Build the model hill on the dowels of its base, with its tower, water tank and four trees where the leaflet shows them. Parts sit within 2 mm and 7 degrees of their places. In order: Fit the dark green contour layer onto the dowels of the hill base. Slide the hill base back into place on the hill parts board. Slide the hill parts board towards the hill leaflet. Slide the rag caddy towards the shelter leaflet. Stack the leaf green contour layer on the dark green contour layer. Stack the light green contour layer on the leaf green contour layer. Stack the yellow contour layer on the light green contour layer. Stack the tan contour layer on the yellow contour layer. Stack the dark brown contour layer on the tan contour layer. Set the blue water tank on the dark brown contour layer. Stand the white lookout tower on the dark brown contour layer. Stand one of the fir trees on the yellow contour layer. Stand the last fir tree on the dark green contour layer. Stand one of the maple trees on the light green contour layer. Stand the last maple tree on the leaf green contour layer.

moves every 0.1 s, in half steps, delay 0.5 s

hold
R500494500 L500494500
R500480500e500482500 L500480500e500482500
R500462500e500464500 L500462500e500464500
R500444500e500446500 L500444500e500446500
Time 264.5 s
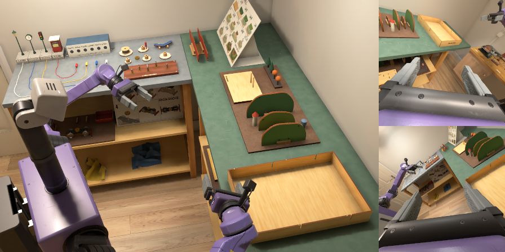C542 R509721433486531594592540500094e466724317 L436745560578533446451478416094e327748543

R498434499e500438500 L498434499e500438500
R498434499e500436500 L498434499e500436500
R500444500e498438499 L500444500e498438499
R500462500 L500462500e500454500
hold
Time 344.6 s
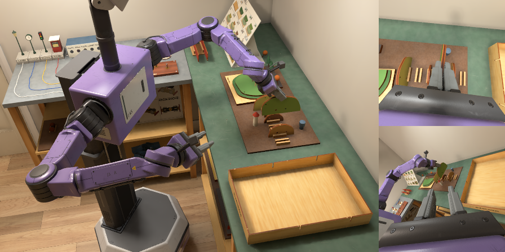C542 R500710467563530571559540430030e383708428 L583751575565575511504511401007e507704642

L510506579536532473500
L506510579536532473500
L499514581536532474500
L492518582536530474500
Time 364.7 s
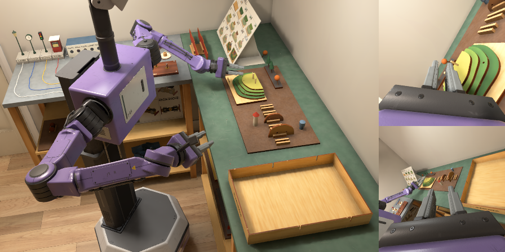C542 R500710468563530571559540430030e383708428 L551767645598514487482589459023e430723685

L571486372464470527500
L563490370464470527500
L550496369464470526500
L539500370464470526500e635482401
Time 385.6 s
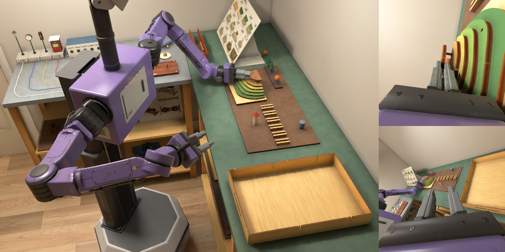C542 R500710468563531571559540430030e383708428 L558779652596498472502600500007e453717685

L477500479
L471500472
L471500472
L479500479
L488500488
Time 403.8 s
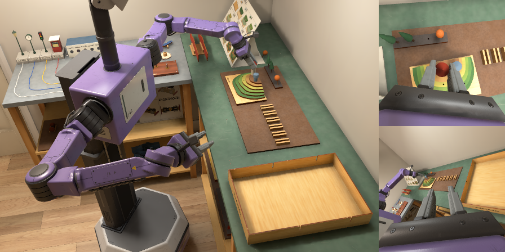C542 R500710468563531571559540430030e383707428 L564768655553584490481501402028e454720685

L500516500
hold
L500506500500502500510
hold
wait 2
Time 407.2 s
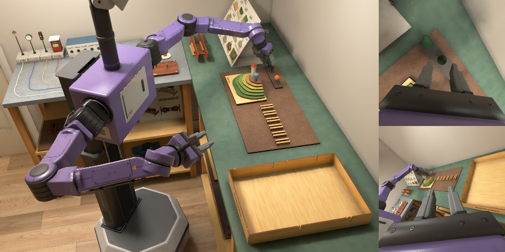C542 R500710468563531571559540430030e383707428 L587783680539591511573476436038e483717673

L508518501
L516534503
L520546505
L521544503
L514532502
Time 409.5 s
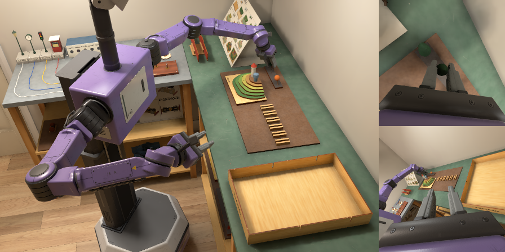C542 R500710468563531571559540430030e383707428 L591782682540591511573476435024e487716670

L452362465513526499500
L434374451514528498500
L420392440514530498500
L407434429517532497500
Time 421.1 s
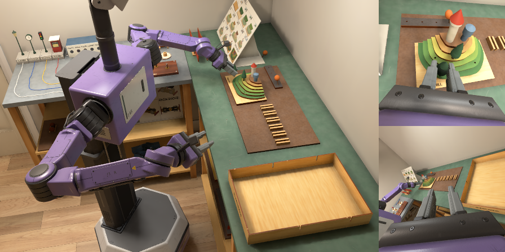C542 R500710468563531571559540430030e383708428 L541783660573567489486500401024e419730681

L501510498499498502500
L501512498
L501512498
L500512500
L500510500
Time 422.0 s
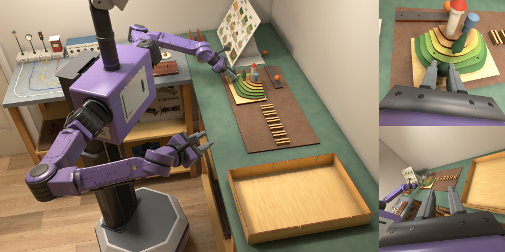C542 R500710468563531571559540430030e383708428 L540787660573567488485499401024e420731681

hold
L500504500
L500506500
hold
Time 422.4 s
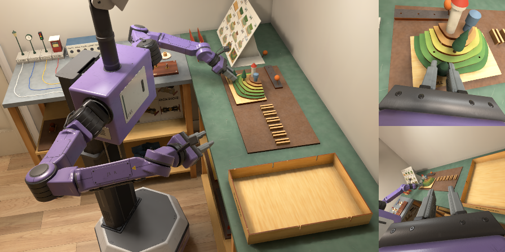C542 R500710468563531571559540430030e383708428 L540788660573567488485499401024e420731681

L500504500500500500510
L500502500500500500508
hold
hold
hold
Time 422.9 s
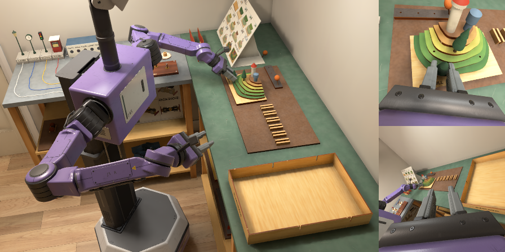C542 R500710468563531571559540430030e383708428 L540789660573567488485499401024e420731681

hold
L481482503
L463462505500498500500
L452438509497490503500
L453420507493480506500
L473410507489470510500
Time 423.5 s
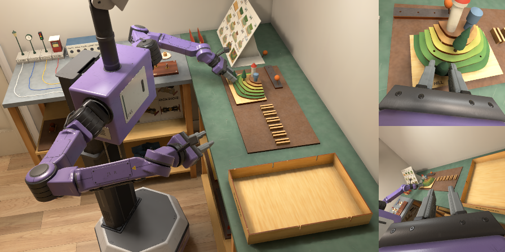C542 R500710468563531571559540430030e383708428 L540789660573567488485499401032e420731681

L496406505483460512500
L531406505483456514500
L563406502481454513506
L592408500483456514500
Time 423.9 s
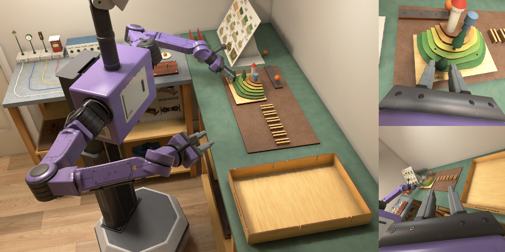C542 R500710468563530571559540430030e383708428 L535782661573568490489498401032e413729679

L613414498483458512500
L627420496483458512500
L633432492484458510500
L636452486483456512500
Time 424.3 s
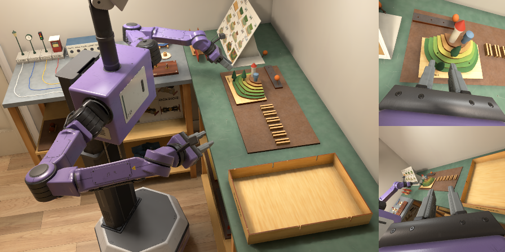C542 R500710468563530571559540430030e383708428 L537768662569572499510489401036e417727681

L636478480482456511500
L628516474481454513500
L615552469481452513500
L599588466483452514500
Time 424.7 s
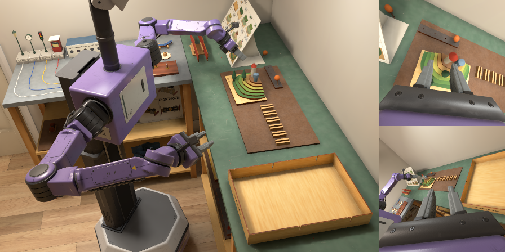C542 R500710468563531571559540430030e383708428 L554756662563577507532482407038e441723686

L586610464483454512500
L575620470483456512500
L564620479484458510500
L551604488487464509500
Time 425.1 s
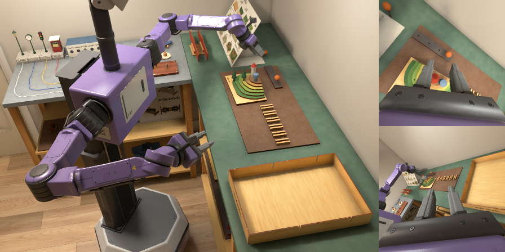C542 R500710468563531571559540430030e383708428 L573755658555583513554477419038e465718682

L537582497490472507500
L521552503
L509528504
hold
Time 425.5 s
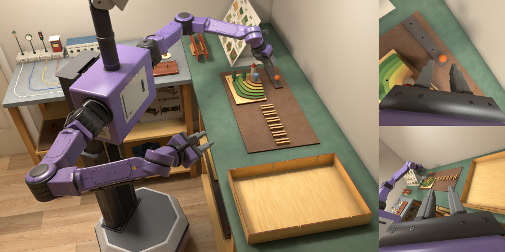C542 R500710468563531571559540430030e383708428 L586771653545588517573475436038e482716673

hold
hold
hold
L506518505499498497500
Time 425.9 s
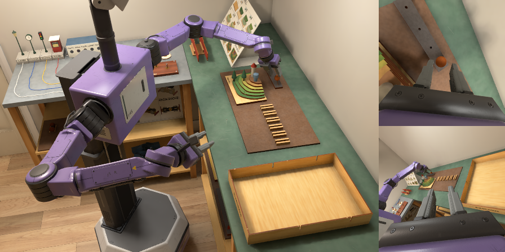C542 R500710468563531571559540430030e383708428 L591781653540590519581475447038e489716667

L512534508500498496500
L516544509501498494500
L516540507
L512528508
hold
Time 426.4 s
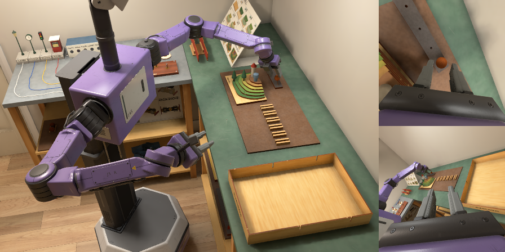C542 R500710468563531571559540430030e383708428 L591782653541590519581474447038e490717667

hold
hold
hold
L500500500500500500483
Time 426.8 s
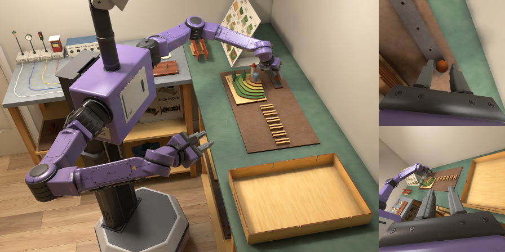C542 R500710468563531571559540430030e383708428 L593788654542588519581473448038e491718666

hold
hold
hold
L500496500500500500494
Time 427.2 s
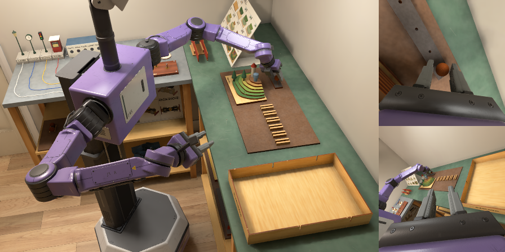C542 R500710468563531571559540430030e383708428 L593789655543588519581472448038e492718665

L498478505
L496454509500502500500
L497414512503510499500
L497384507504518500500
L498362504509524500500
L497352501511526500500
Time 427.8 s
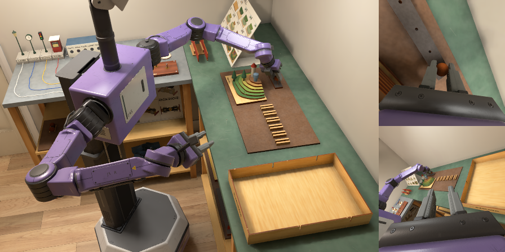C542 R500710468563531571559540430030e383708428 L593789654543588519581473448025e492718665

L493350501512528499500
L483348503512532499500
L466352507513534499500
L449358512513538499500
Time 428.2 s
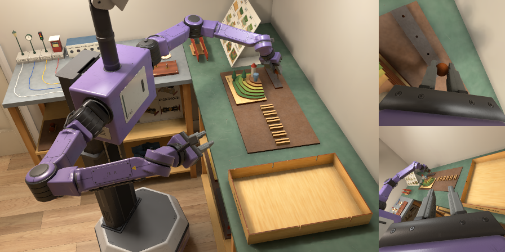C542 R500710468563530571559540430030e383708428 L593774656544588518577473442025e488715668

L427374515516542498500
L413394518516544498500
L399438520518546499500
L393486522518546499500e403544549
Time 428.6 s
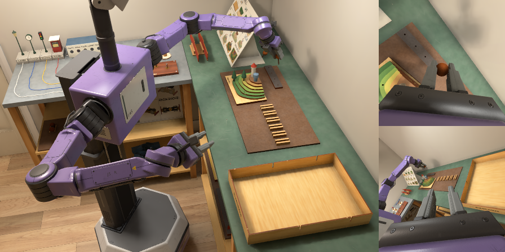C542 R500710468563530571559540430030e383708428 L591751656548586516566477429025e485712671

L398542522518544499500e392550546
L405584521515542500500
L417616518513536501500
L427628515511532500500
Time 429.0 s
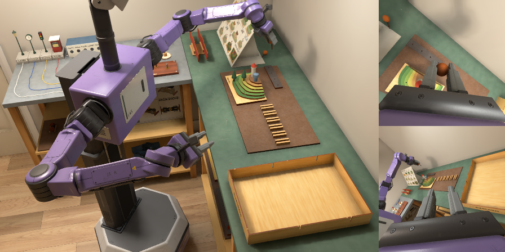C542 R500710468563530571559540430030e383708428 L580734659552585512549482415025e475713677

L433636512509530500500
L438640511509528500500
L444636508509528500500
L453628507509528500500
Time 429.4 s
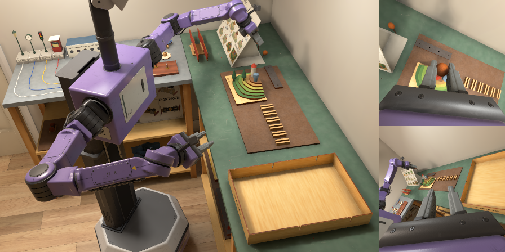C542 R500710468563531571559540430030e383707428 L565743662554584508529490405025e459721683

L467606505509526500500
L479582502507522499500
L489552500
L494528499503508499500
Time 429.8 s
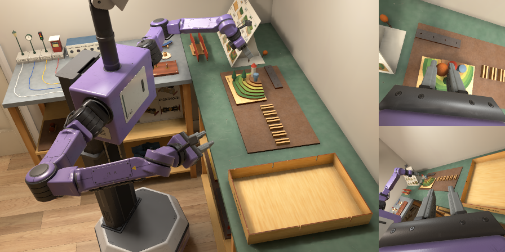C542 R500710468563531571559540430030e383707428 L557760664555583504516495401025e449726685

hold
hold
hold
hold
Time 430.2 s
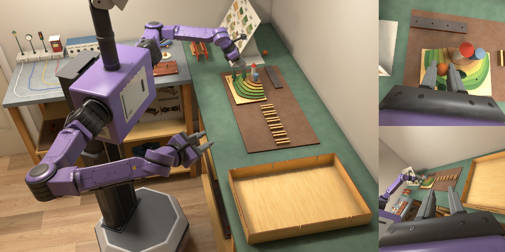C542 R500710468563531571559540430030e383707428 L552776664556583501503499400025e440730685

L502502501501502503500
L502504501503504503500
L502506501
L500508500
L500510500
L500510500
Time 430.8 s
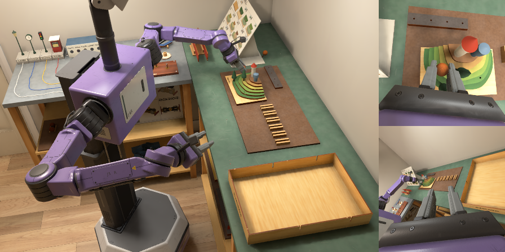C542 R500710468563531571559540430030e383707428 L551779664556583500500500400025e439730685

L500508500
hold
hold
hold
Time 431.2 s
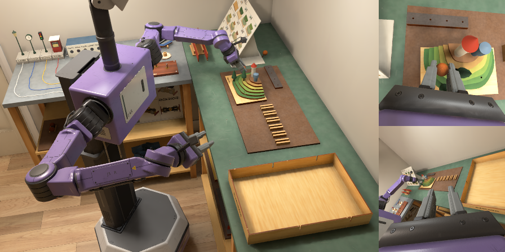C542 R500710468563531571559540430030e383707428 L552780664555584500499501400025e440730685

hold
L500504500
L500508500
hold
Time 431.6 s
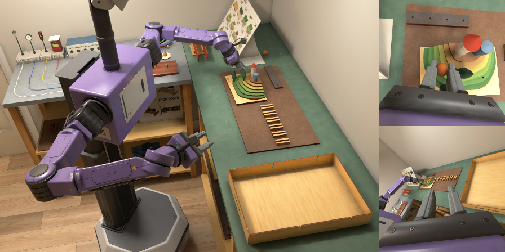C542 R500710468563531571559540430030e383707428 L552781665555584500499501400025e440730685

L500506500500500500510
L500502500500500500507
hold
hold
hold
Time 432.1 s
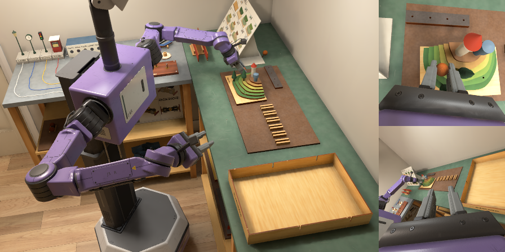C542 R500710468563531571559540430030e383707428 L552782665555584500499501400025e440730685

hold
L487480501
L474458499
L465432500500496500500
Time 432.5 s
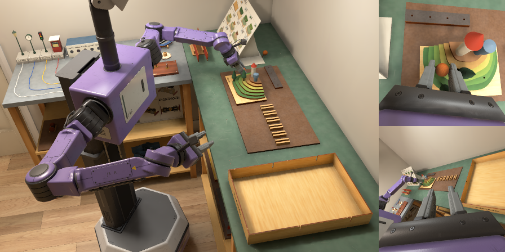C542 R500710468563531571559540430030e383707428 L552782665555584500499501400032e440730685

L465414500503490499500e469484501
L473400501503480497500
L483396503505470498500
L488406503506462496500
L489420500506456496504
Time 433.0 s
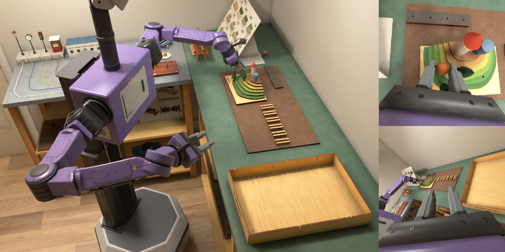C542 R500710468563531571559540430030e383707428 L550779665555584500499501400032e437730684

L487438499507454494500
L486448498507452494500
L484456497507452494500
L483460494507450494500
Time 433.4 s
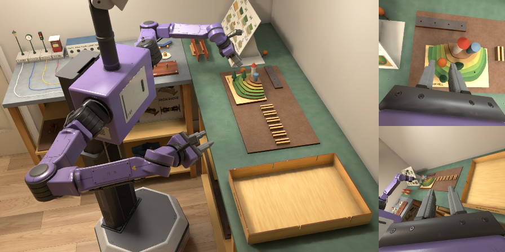C542 R500710468563530571559540430030e383707428 L546765665555583507509503400032e436727685

L483464494507450494500
L483464494507452494500
L482466496507454494500
L485468495507458494500
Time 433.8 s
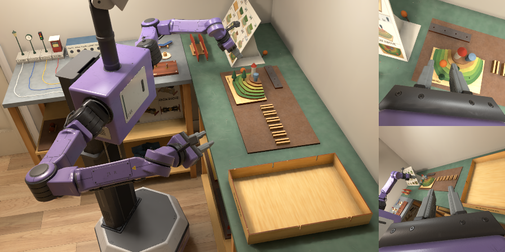C542 R500710468563531571559540430030e383707428 L544755665554581523532505405036e439724685

L486474496504466495500
L490480498503474497500
L492488499503484499500
hold
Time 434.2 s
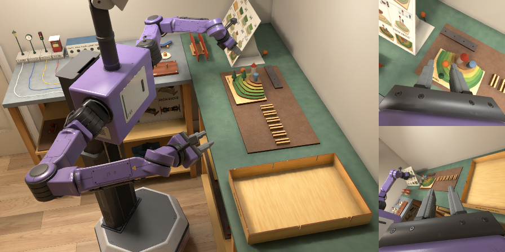C542 R500710468563531571559540430030e383707428 L541749664549578539555507417036e445721686

L498498499
hold
hold
E499502
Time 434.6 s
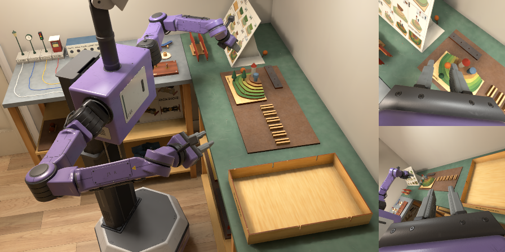C542 R500710468563531571559540430030e383707428 L539745663543576549569507428036e449718685

E489519
E473549
E455580
E444599
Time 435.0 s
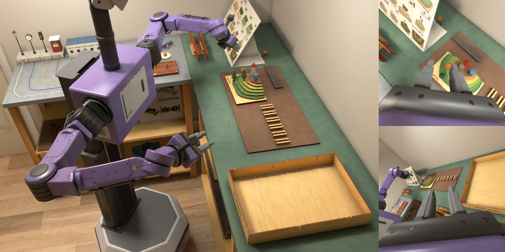C542 R500710468563531571559540430030e383707428 L539745663542576550571508430036e450718685

E446596
E460571
hold
hold
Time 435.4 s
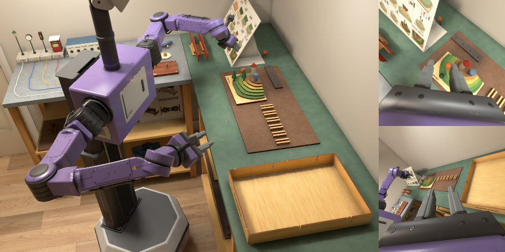C542 R500710468563531571559540430030e383707428 L539745663542576550570508430036e450718685

hold
hold
hold
hold
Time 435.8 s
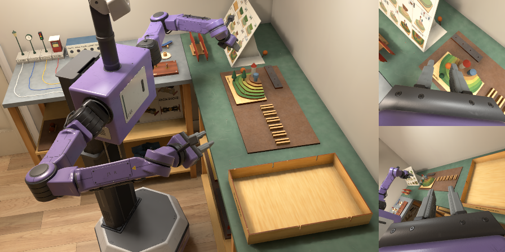C542 R500710468563531571559540430030e383707428 L539745663542576550570508429036e450718685

hold
E512491
E538471
E571445
E597426
E603421
E587433
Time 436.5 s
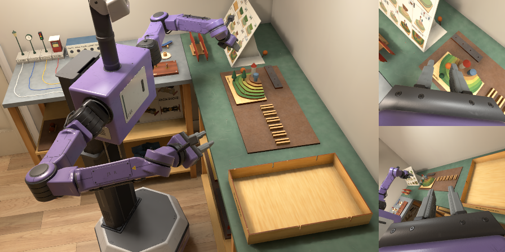C542 R500710468563531571559540430030e383707428 L539745663542576550570508429036e450718685

E555458
hold
hold
hold
